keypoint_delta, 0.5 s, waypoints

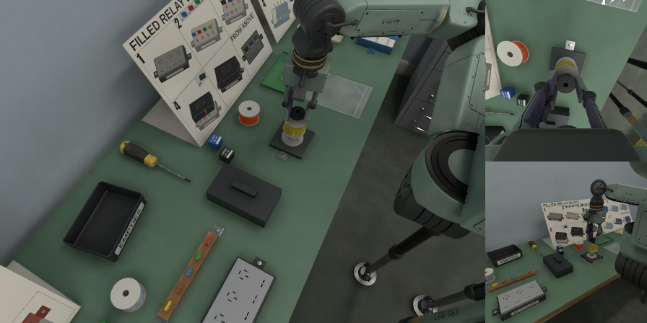R 123 576 493, 0 100 0, 95 0 -31, 32. Base. Camera 694, -1 85 53, 100 1 0

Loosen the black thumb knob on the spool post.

R500501501519499457484499544 B500500500
